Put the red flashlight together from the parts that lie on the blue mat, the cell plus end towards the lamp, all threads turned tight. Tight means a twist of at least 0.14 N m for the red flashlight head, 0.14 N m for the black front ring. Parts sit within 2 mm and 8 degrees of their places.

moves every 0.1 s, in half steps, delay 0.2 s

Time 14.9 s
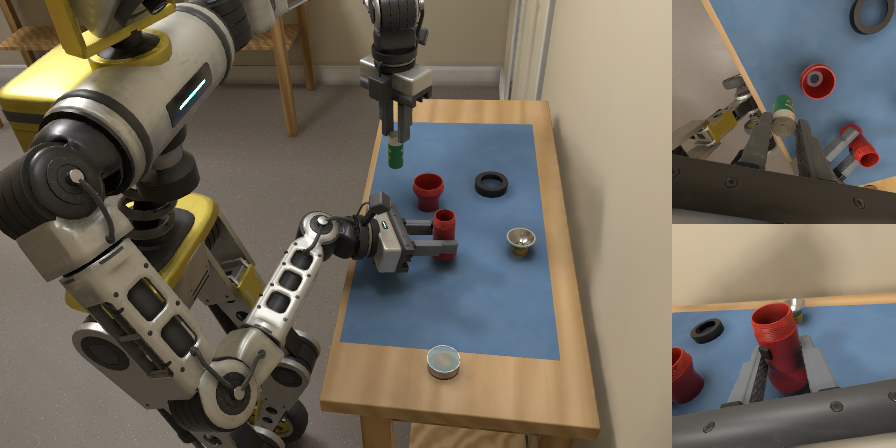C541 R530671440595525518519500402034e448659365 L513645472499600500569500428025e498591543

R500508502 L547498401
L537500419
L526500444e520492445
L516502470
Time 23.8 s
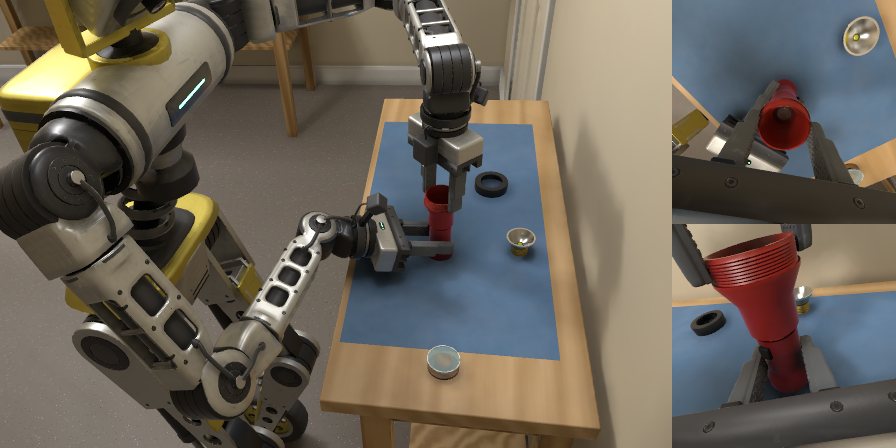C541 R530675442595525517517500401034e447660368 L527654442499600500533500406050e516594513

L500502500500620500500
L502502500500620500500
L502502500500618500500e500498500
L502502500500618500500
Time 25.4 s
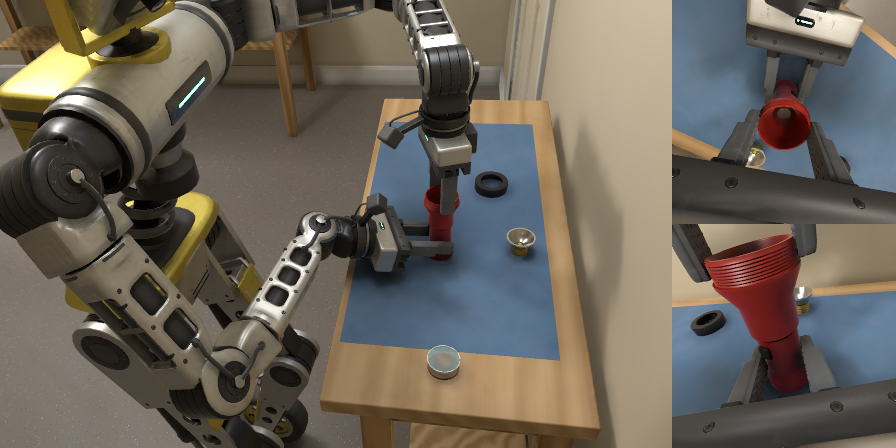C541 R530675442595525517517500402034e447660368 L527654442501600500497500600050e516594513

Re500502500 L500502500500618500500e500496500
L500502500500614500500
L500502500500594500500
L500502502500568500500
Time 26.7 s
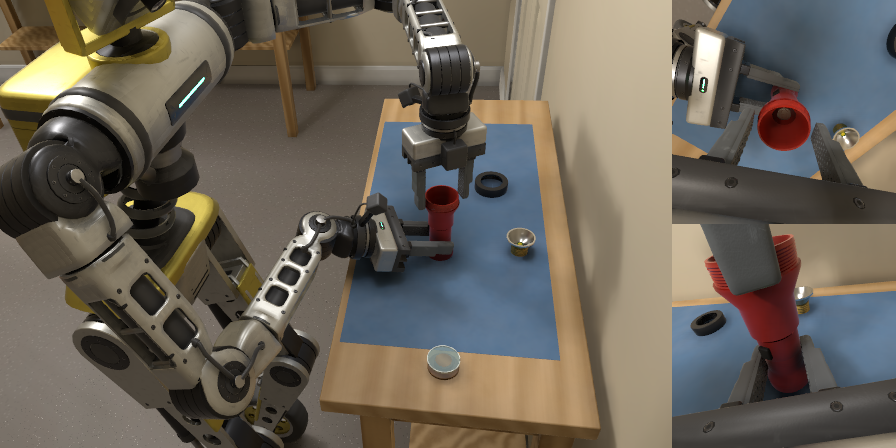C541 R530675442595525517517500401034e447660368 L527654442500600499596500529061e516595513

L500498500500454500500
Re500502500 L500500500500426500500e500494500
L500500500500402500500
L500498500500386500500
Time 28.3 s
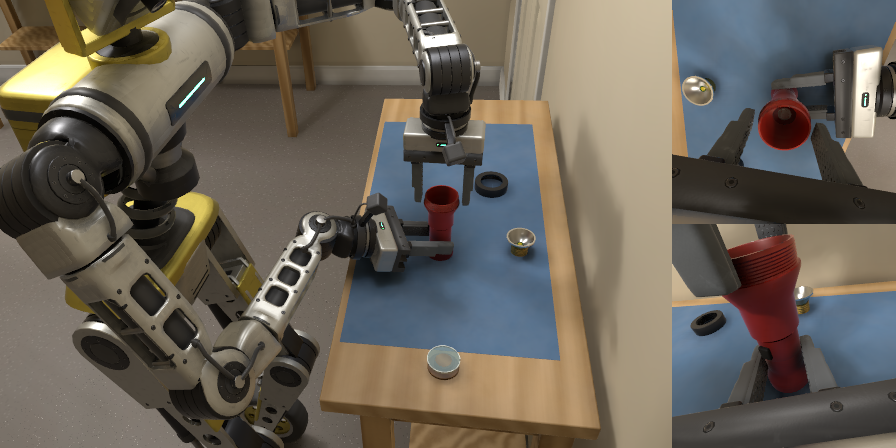C541 R530675442595525517517500402034e446660368 L527654442500600500401500511061e516594513

L500500500500382500500
L500500500500382500500
L500500500500382500500e500498500
L500500500500382500500
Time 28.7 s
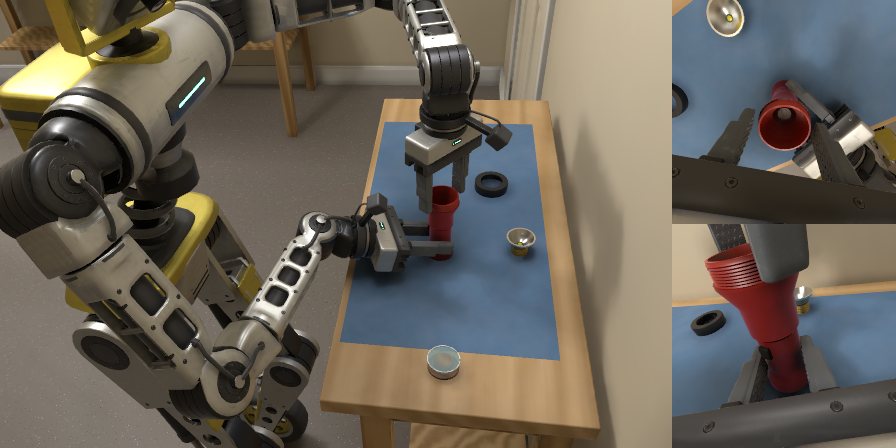C541 R530675442595525517517500402034e446660368 L527654442500600500437500423061e516594513

L500500500498380500500e500496502
Re502504498 L500500500500380500500
L500500500500382500500e500498500
L500500500500382500500
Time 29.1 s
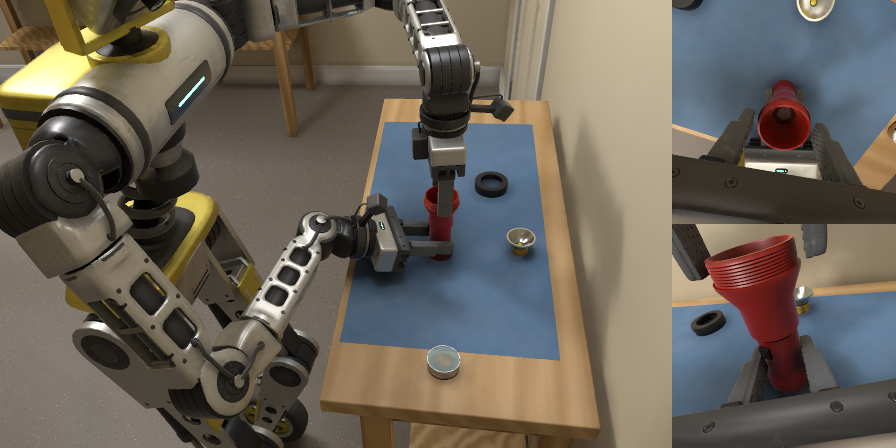C541 R530675442595525517517500402034e446660368 L527654442500600500510500400061e516594513

L500498500500382500500
L500502502500396500500e500498500
Re500506498 L500500500500420500500
L500500500500448500460e500498500
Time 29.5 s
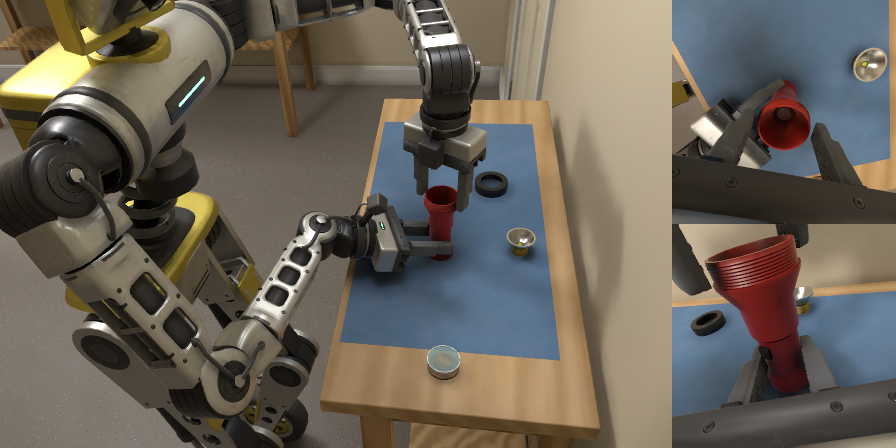C541 R530675442595525517517500402034e446660368 L527654442500600500588500453061e516593513

L500500500500476500460
L500498500500494498460
L500500500500500498490
L500498500500518500490
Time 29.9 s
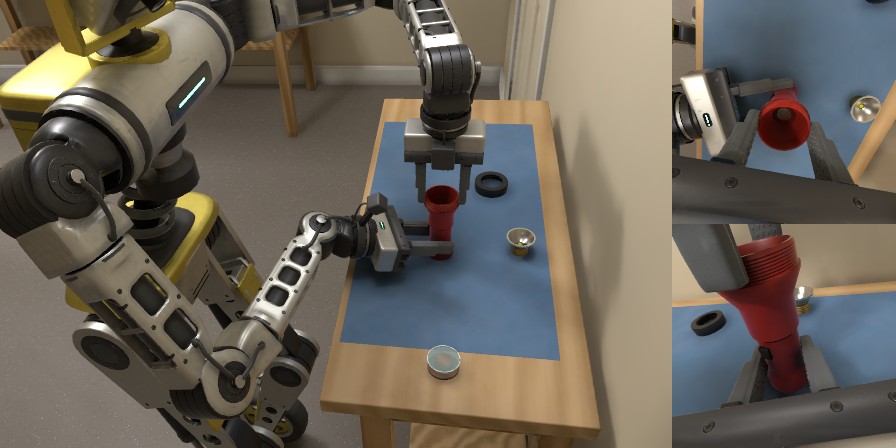C541 R530675442595525517517500402034e447660368 L527654442500600500599500484050e516593513

R500500500500500502500 L502498500500546500490
L500500500500576500500
L500500500500600500500e500498500
L500500500500612500500
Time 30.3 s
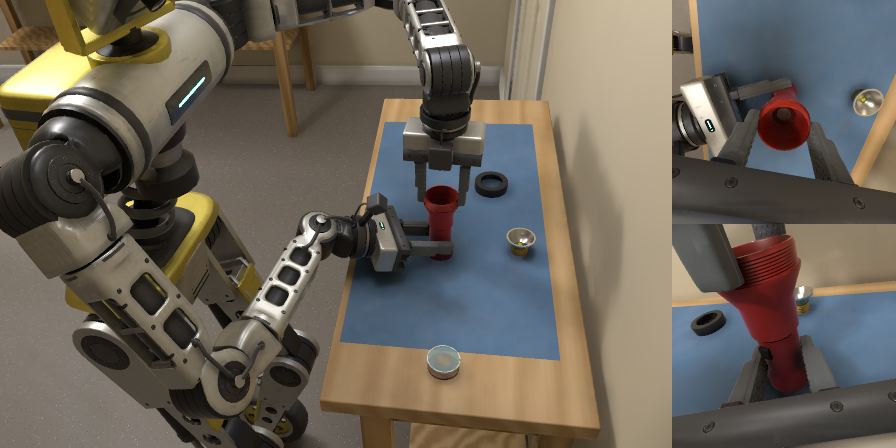C541 R530675442595526517517500402034e447660368 L527654442500600500595500468050e516593513

L500500500500618500500
L500500500500618500500e500500502
L500500500500618500500
L500500500500618500500
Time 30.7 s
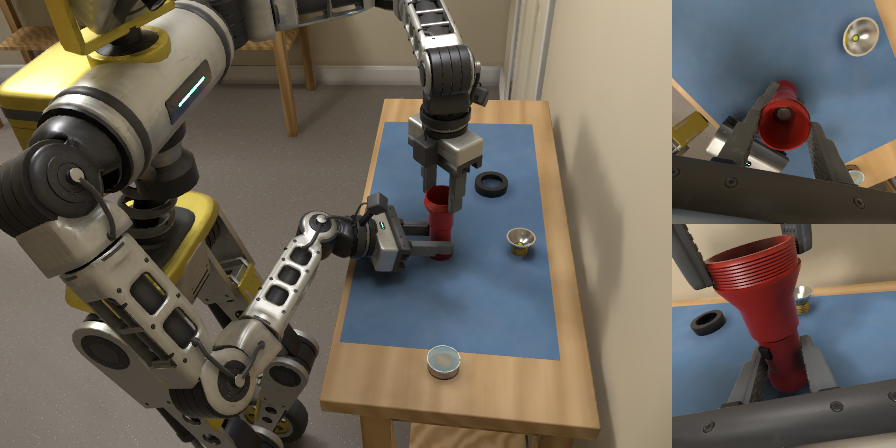C541 R530675442595526517517500402034e447660368 L527654442500600500532500405050e516594513

L500500500500618500500e498498500
Re500508498 L500500500500618500500
L500500500500618500500
L500500500500618500500
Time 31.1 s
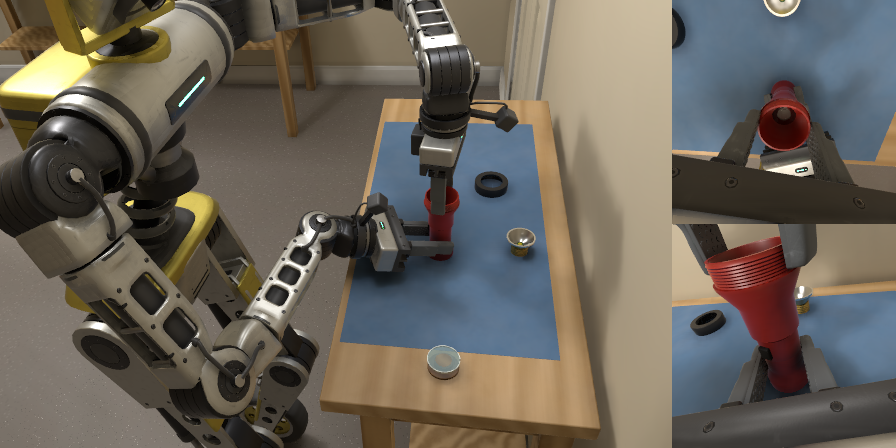C541 R530675442595526517517500401034e447661368 L527654442500600500448500415050e516593513

L500502500500620500500
L500500500500620500500
L500500500500618500500
L500500500502618500500e500494498
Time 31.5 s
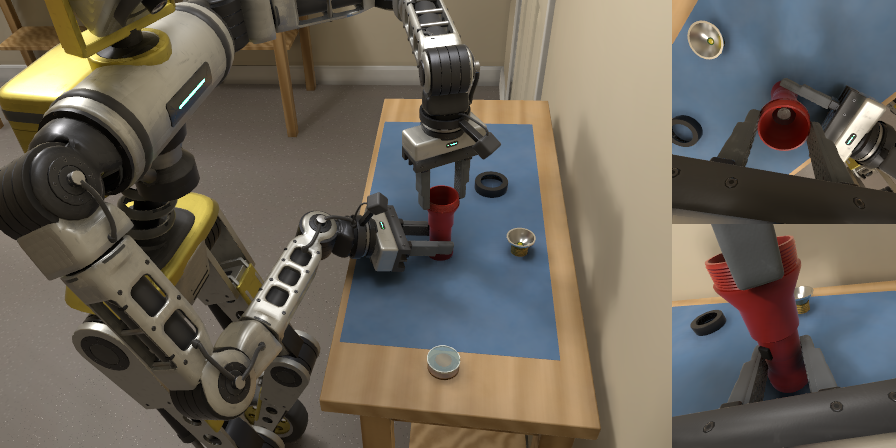C541 R530675442595526517517500402034e447661368 L527654442500600500403500477050e516594513

L500500500502618500500
L500500500500618500500
L500500500500618500500
L500500500500618500500e500498502
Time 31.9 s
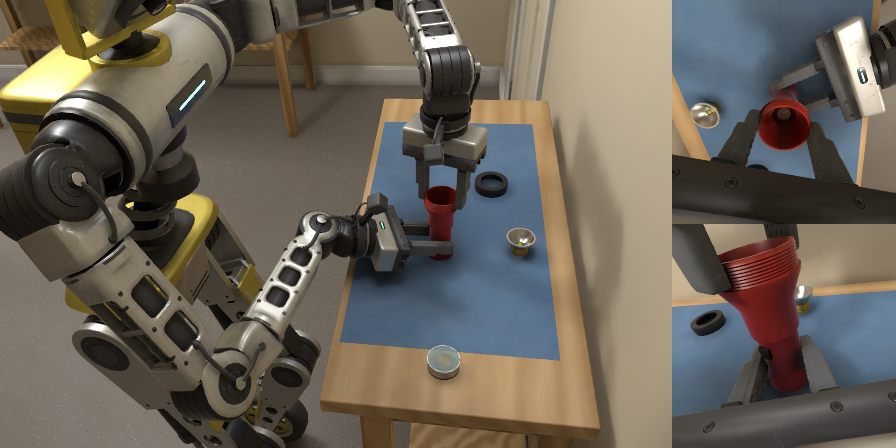C541 R530675442595526517517500402034e447661368 L527654442500600500420500560050e516594513

L500500500500618500500
L500500500500620500500
L500500500500620500500e500500498
L500500500500618500500
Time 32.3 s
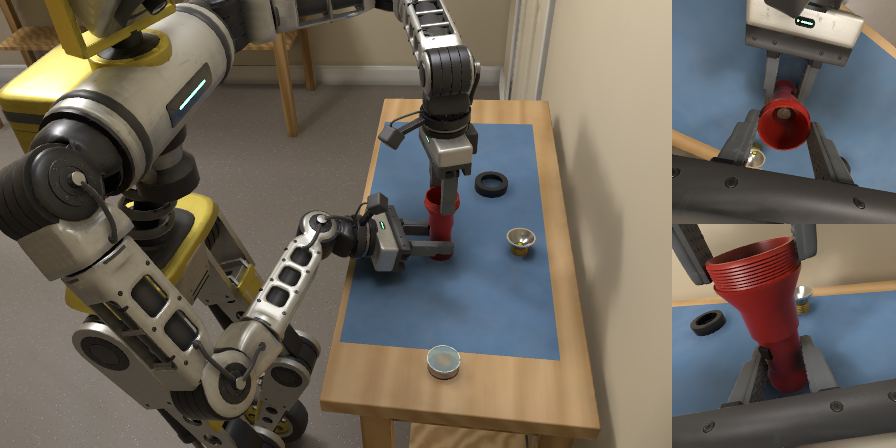C541 R530675442595526517517500401034e447661368 L527654442500600500496500600050e516594513

L500500500500618500500
L500500500500604500500e500500500
L500500500500582500500
L500500500500552500500
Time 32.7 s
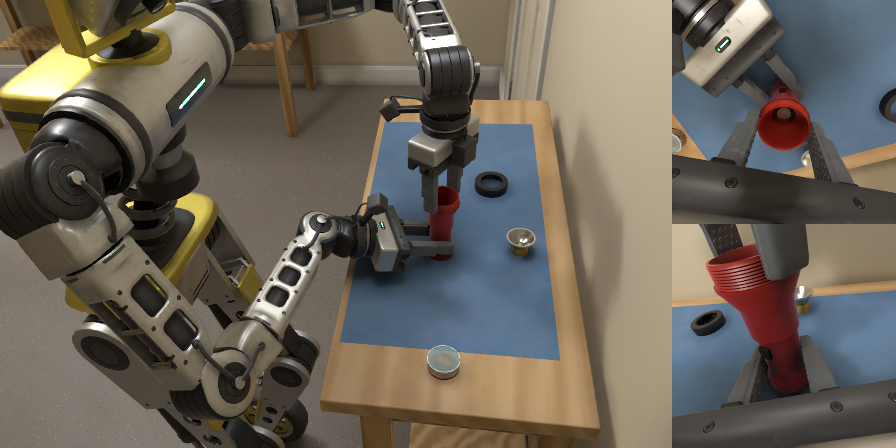C541 R530675442595526517517500402034e447661368 L527654442500600500576500565050e516595513

L500500500500522500500
hold
hold
L500500500500500500511
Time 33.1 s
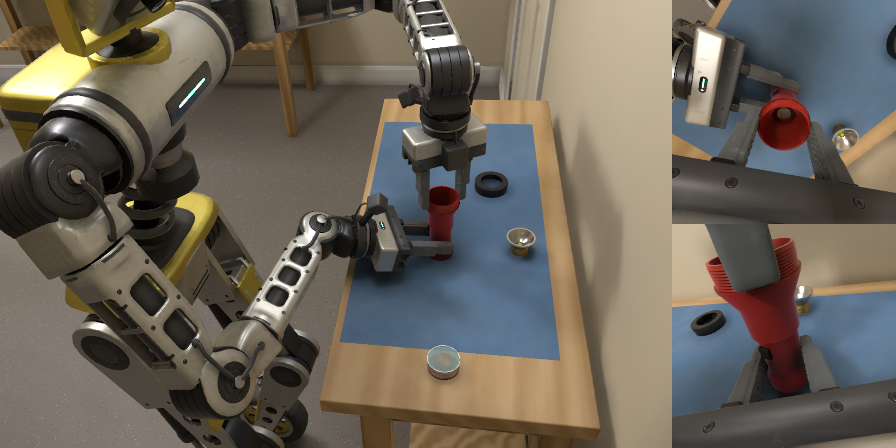C541 R530675442595526517517500402034e447660368 L527654442500600500596500529050e516595513

hold
hold
hold
L500500500500496500500
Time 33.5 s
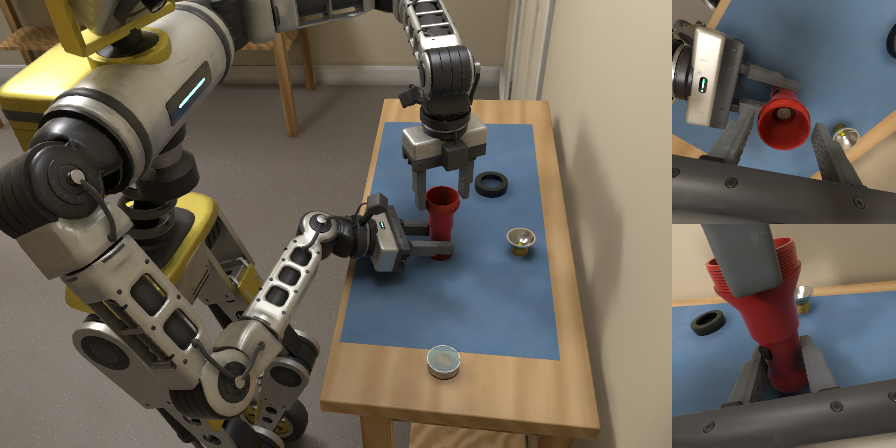C541 R530675442595526517517500402034e447660368 L527654442500600500596500529061e516595513

L500500500500470500500
L500500500500440500500e500496498
L500500500500412500500
L500500500500392500500
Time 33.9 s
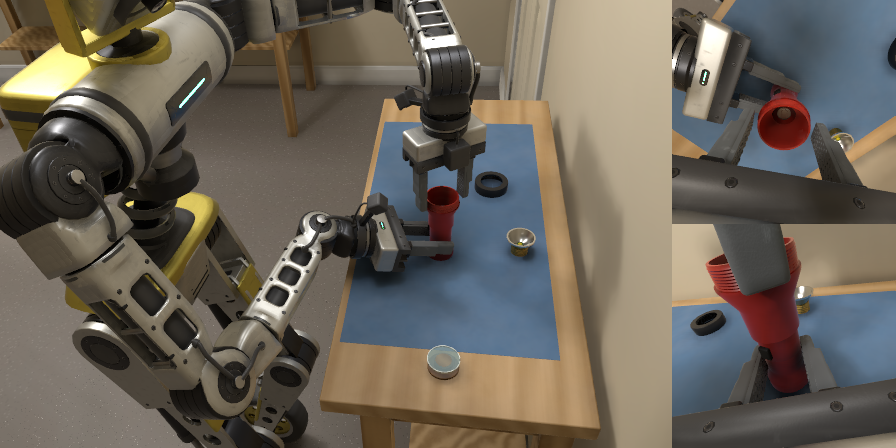C541 R530675442595526517517500402034e447660368 L527654442500600500587500550061e516595513

Re500502500 L500500502500384500500e500496498
L500500500500382500500
L500498500500382500500
L500500500500382500500
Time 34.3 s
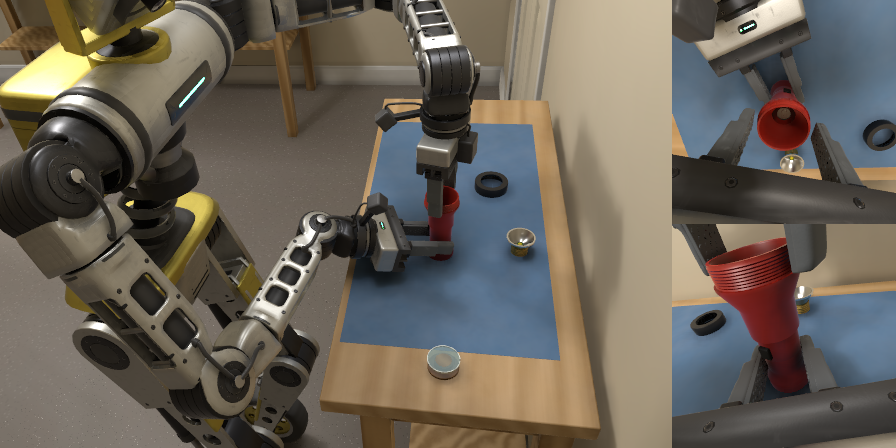C541 R530675442595526517517500402034e446660368 L527654442500600500531500595061e516594513

L500500500500382500500e500496498
L500500500500382500500
L500500500500382500500
Re500502500 L500500500500382500500e500498498
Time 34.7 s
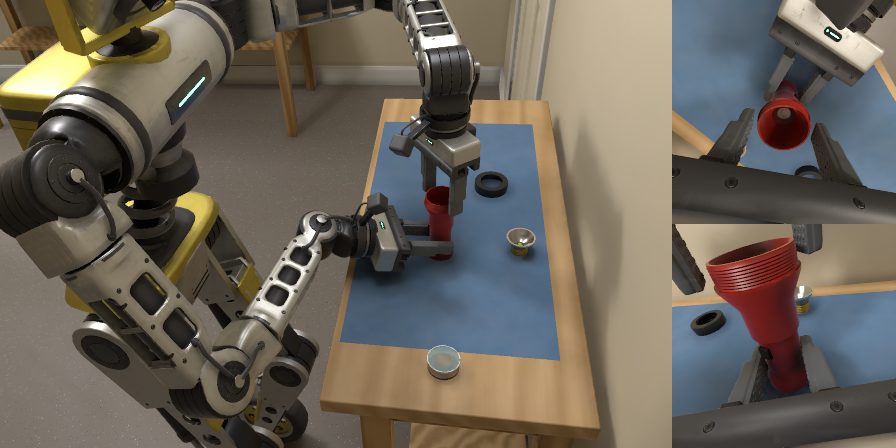C541 R530675442595526517517500402034e446660368 L527654442500600500446500584061e516594513

L500500500500382500500
L500498500500382500500
L500500500500382500500e500496500
L500500500500380500500
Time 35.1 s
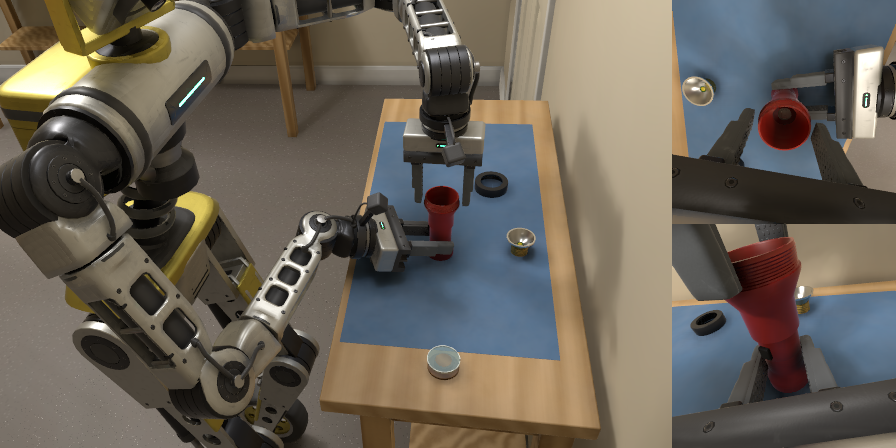C541 R530675442595526517517500402034e446660368 L527654442500600500400500501061e516594513

L498500500500380500500
Re500502500 L498500500500382500500e500498500
L500500500500382500500
L500500500498382500500
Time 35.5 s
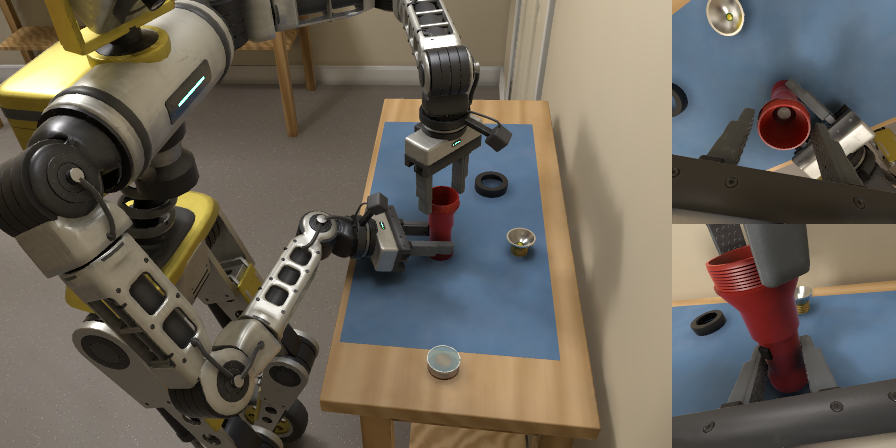C541 R530675442595526517517500402034e446660368 L527654442500600500437501422061e516594513

L500500500498382500500e500500502
Re503504496 L500500500500382500500
L500500500500382500500e500496498
L500500500500382500500
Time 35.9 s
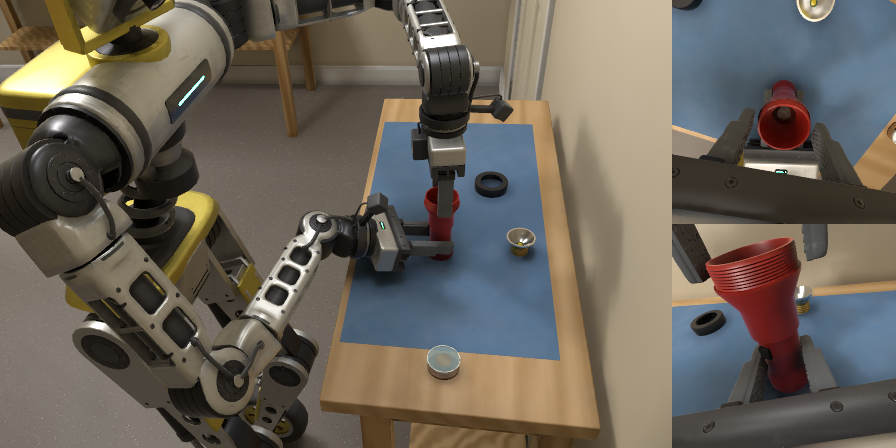C541 R530675442595526517517500402034e446660368 L527654442501600500509500400061e516594513

L500498500500382500500
L500502500500386500500e500500500
L500500500498406500500
L500500500500432500460
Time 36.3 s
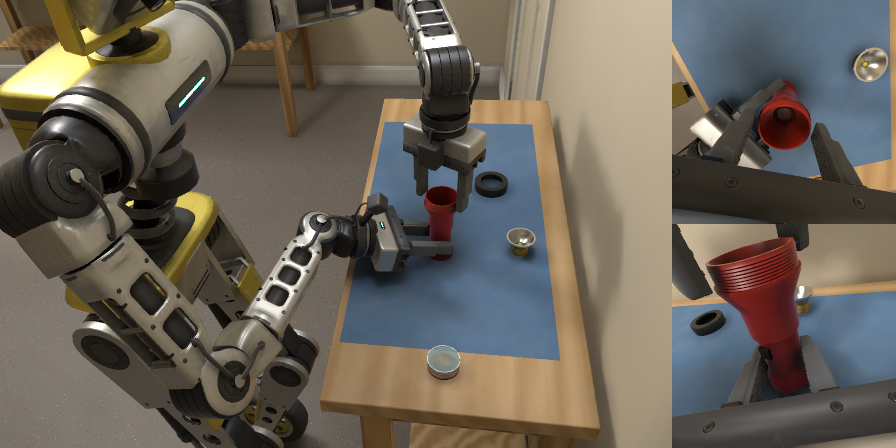C541 R530675442595526517517500402034e447660368 L527654442500600500583500444061e516594513

L500500500500464500460
L500500500500488500460
L500500500500498500490
L500500500500506500490
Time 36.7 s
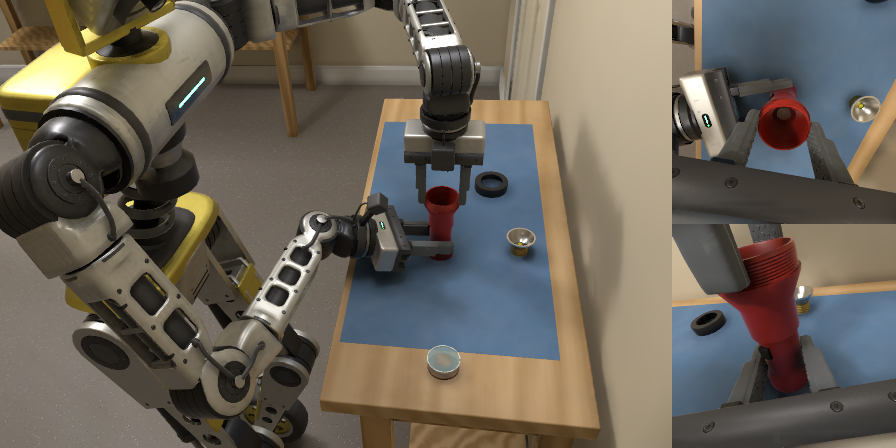C541 R530675442595526517517500402034e447660368 L527654442500600500599500483050e516594513

L500500500500530500490
L500500500500560500500e500496498
L500500500500588500500
L500500500500608500500
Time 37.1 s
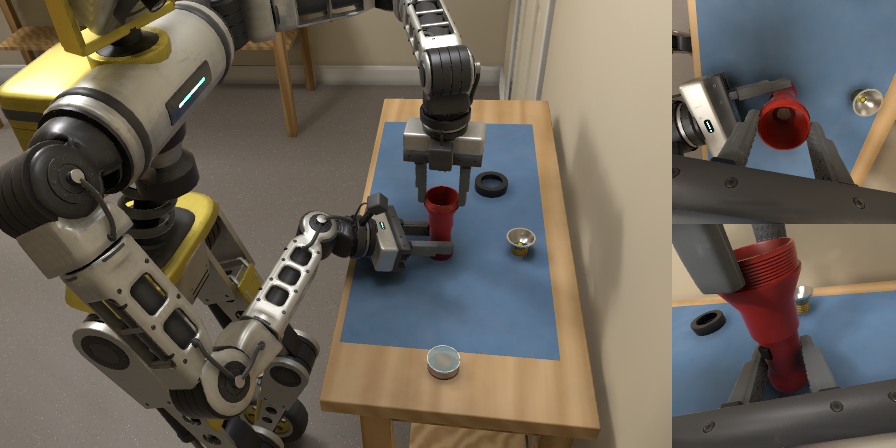C541 R530675442595526517517500402034e447660368 L527654442500600500592500462050e516594513

L500500500500616500500e500500500
Re502506498 L500500500500618500500
L500500500500620500500e500500500
L500500500500620500500
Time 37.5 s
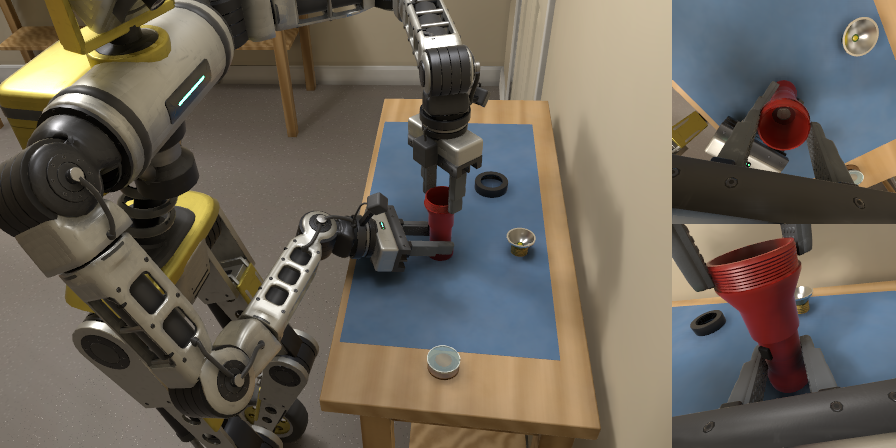C541 R530675442595526517517500401034e446660368 L527654442500600500543500410050e516594513

L500502500500618500500
Re500502500 L500502500500618500500e500498498
L500500500502618500500
L500500500502618500500
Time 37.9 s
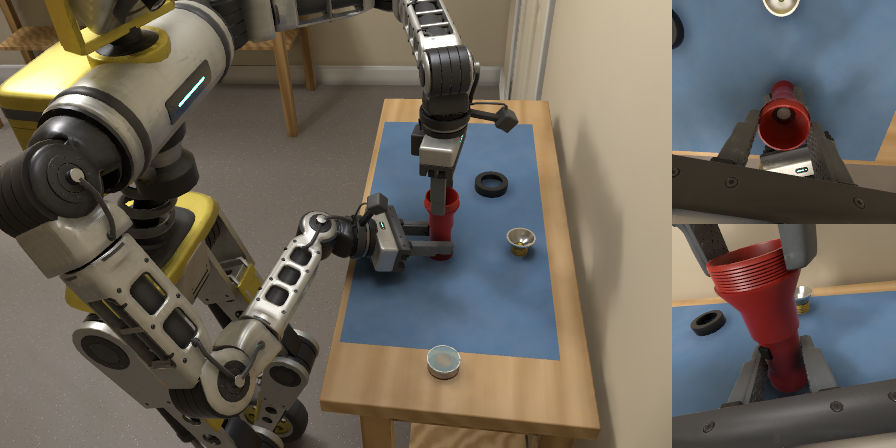C541 R530675442595526517517500402034e447660368 L527654442500600500457500410050e516594513

L500500500500618500500
L500502500500618500500e500498500
L500502500500618500500
L500502500500618500500
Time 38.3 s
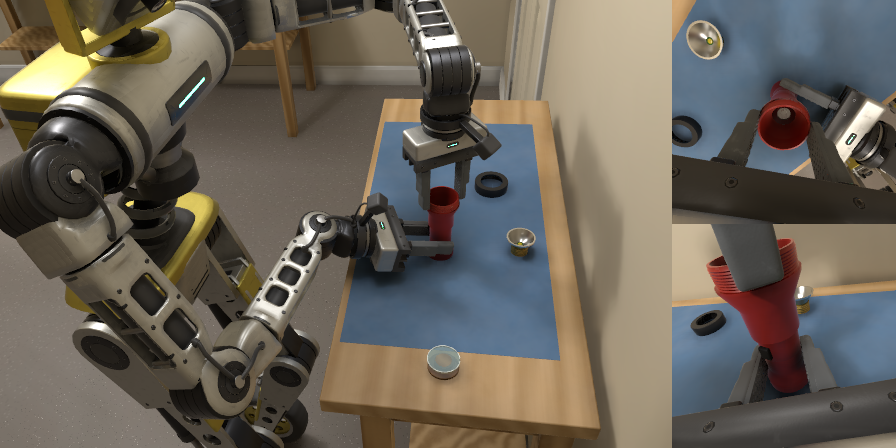C541 R530675443595526517517500402034e447660368 L527654442500600500403500476050e516595513

L500502500500620498500
Re500502500 L500502500500620498500e500496500
L500502500500618500500
L500502500500618500500
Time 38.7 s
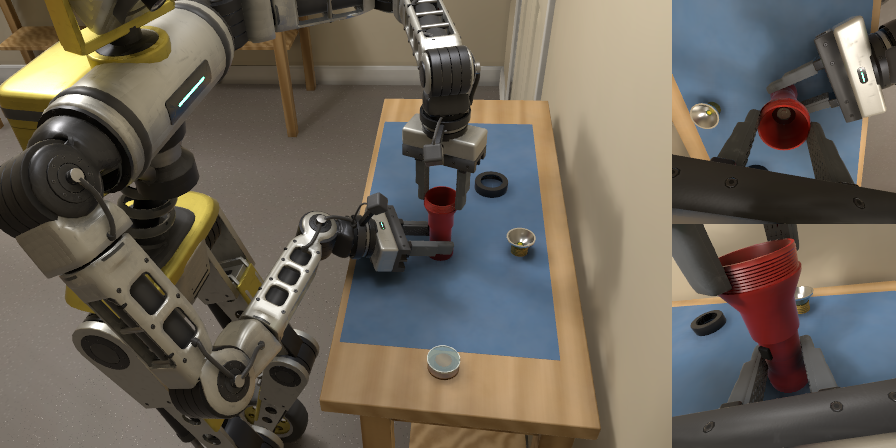C541 R530675442595526517517500402034e446660368 L527654442500600500421500561050e516595513

L500502500500618500500
Re500502500 L500502500500618500500e500498500
L500502500500618500500
L500502500500618500500
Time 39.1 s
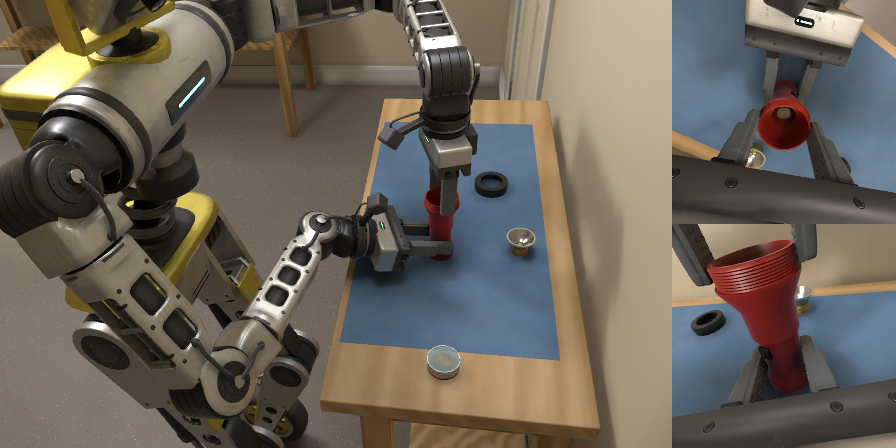C541 R530675442595526517517500402034e446660368 L527654442500600500497500600050e516595513

L500502500500618500500
L500502500500616500500e500498500
L500502500500594500500
L500502500500568500500
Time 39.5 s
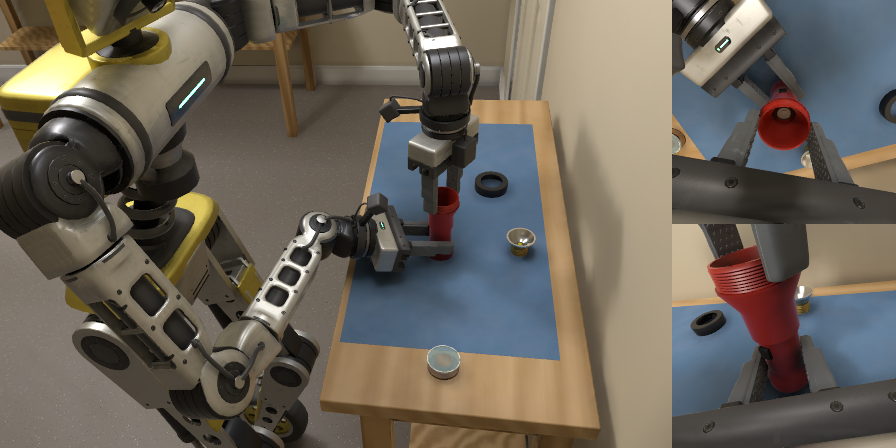C541 R530675442595526517517500402034e446660368 L527654442500600500575500566050e516595513

L500502500500536500500
L500502500500512500500
hold
hold
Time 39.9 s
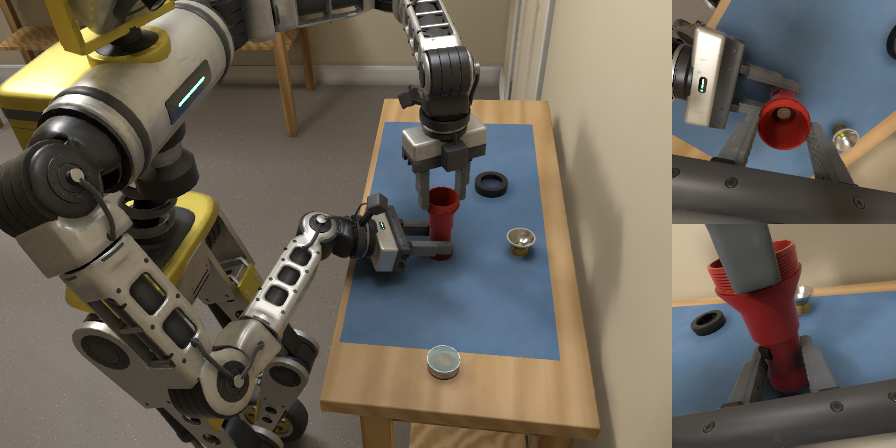C541 R530675442595526517517500402034e446660368 L527654442500600500596500529050e516595513

L500502500500500500511
hold
hold
L500498500500498500500
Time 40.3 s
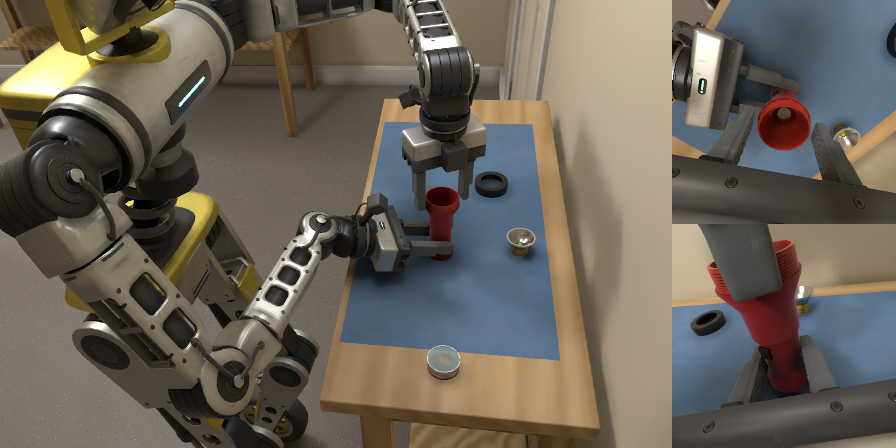C541 R530675442595526517517500402034e446660368 L527655442500600500596500528061e516595513

L500498500500484500500
L500500500500458500500
Re500502500 L500500500500432500500e500496500
L500500500500410500500
L500498500500396500500
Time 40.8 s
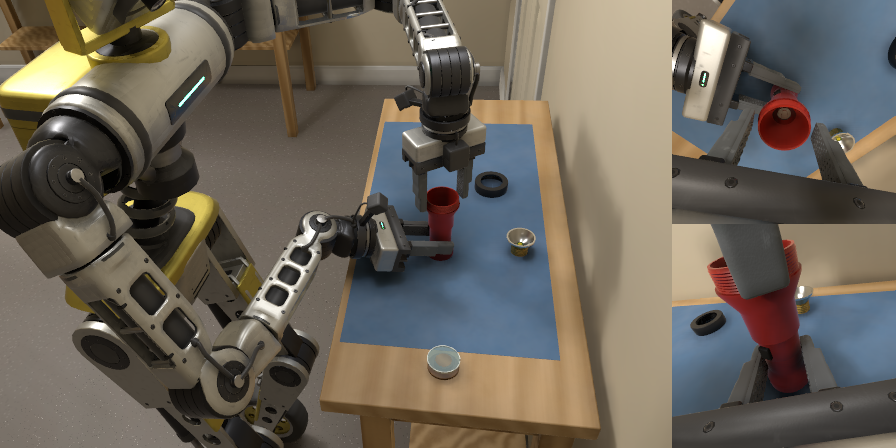C541 R530675442595526517517500402034e446660368 L527655442500600500591500542061e516595513

L500498500500392500500e500498500
L500500500500392500500
L500500500500392500500
Re500502500 L500500500500392500500e500496500
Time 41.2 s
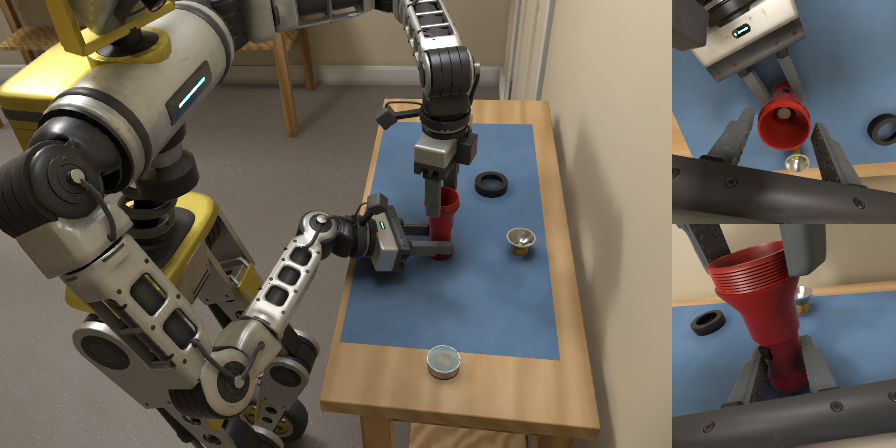C541 R530675442595526517517500402034e446660368 L527654442500600500539500592061e516595513

L500500500500392500500
L500500500500404500500
L500500500500426500500
L500500500500452500460
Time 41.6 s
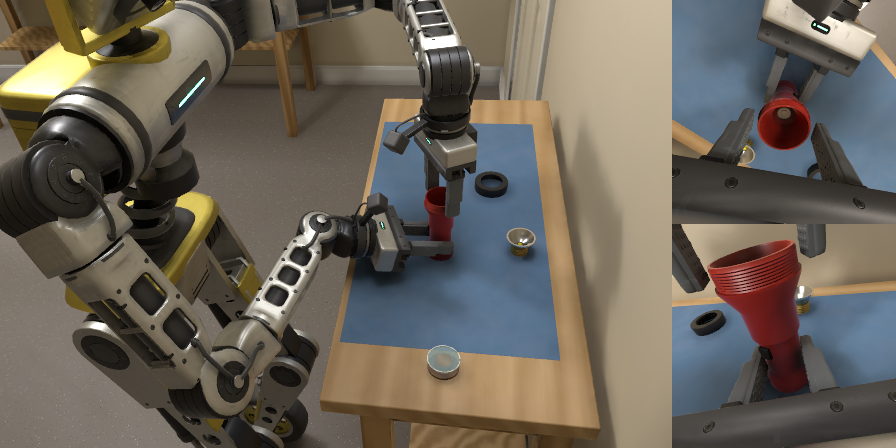C541 R530675442595526517517500402034e446660368 L527654442500600500452500588061e516594513

L500500500500478500460
L500500500500496500460
L500500500500500500490
L500500500500516500490
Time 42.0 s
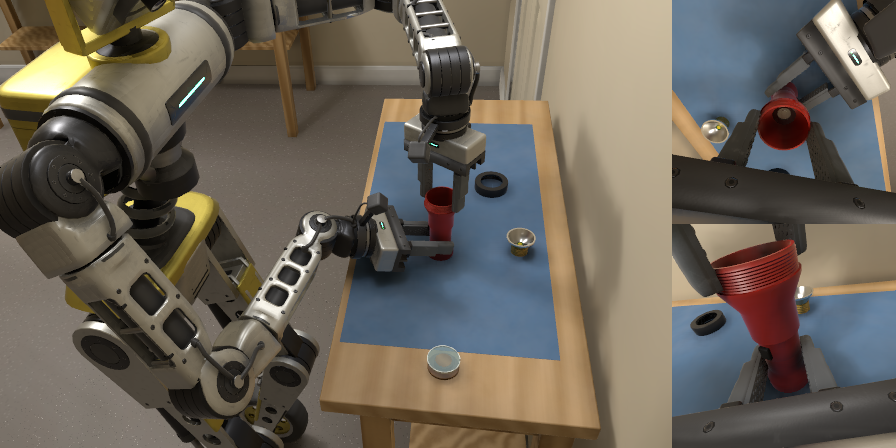C541 R530675442595526517517500402034e446660368 L527654442500600500428500570050e516595513

Re500502500 L500500500500542500490e500494498
L500500500500568500500
L500500500502592500500
L500500500500604500500
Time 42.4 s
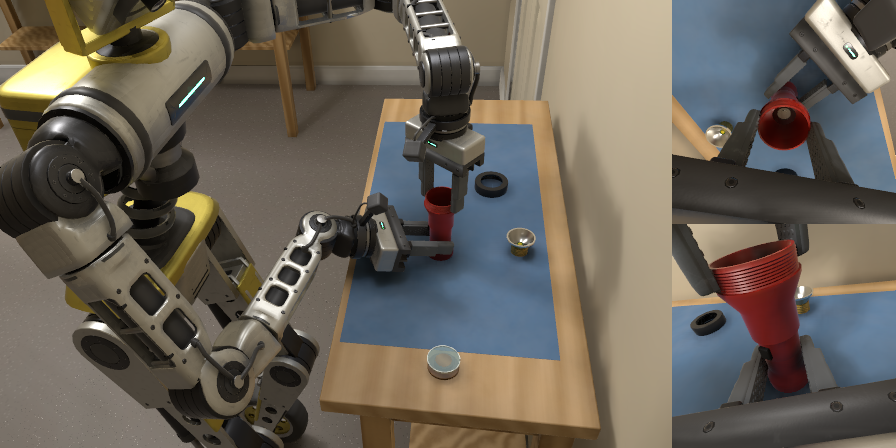C541 R530675442595526517517500402034e446660368 L527654442500600500439500579050e516594513

L500502500500608500500e500500500
L500502500500608500500
L500502500500608500500
Re500502500 L500502500500598500500e500498500
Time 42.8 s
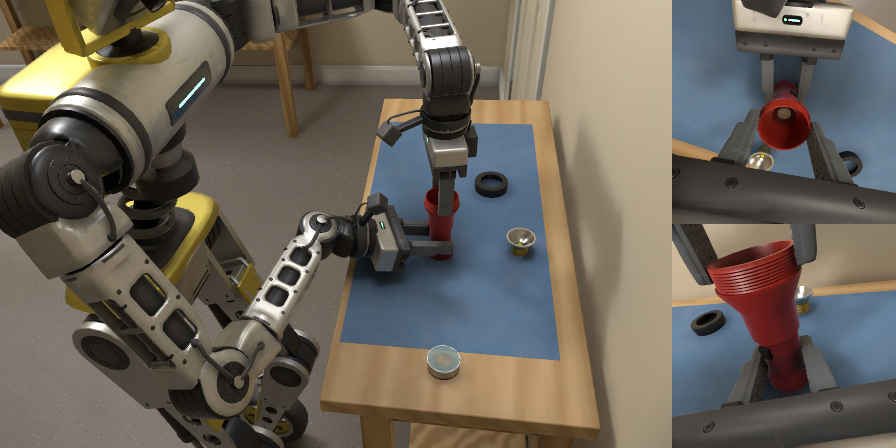C541 R530675442595526517517500401034e446660368 L527655442500600500508500600050e516595513

L500502500500576498500
L500502500500548498500
R498500502500496500500 L500502502500522500500
L500502502
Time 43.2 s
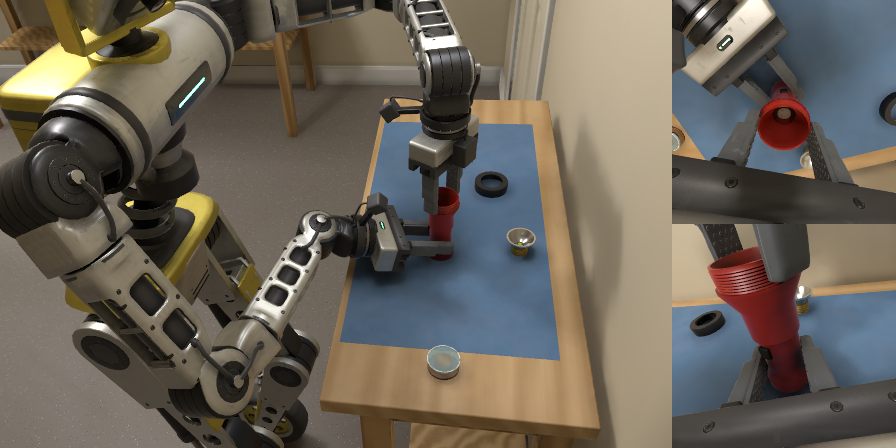C541 R530675442595526516516500401034e446661369 L527655442500600500570500571050e516594513

hold
R500500500
L500502500502512500500
L500502500502528500500
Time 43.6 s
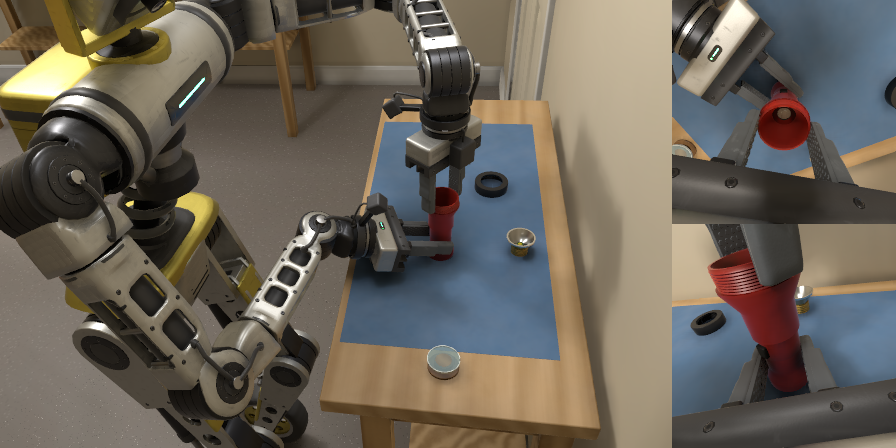C541 R530675442595526517517500402033e446661368 L527655442500600499576500564050e516595513

L500502500500540498500
L500502500500542498500
L500502500500534500500
R500500502500496500500 L500502500
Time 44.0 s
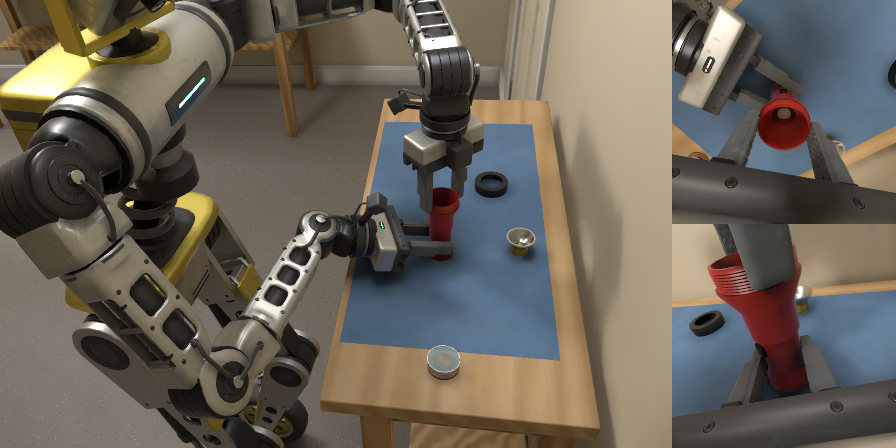C541 R530675442595526516516500401035e446661369 L527655442500600500588500548050e516595513

R500500502
hold
hold
L500502500500502500513
hold
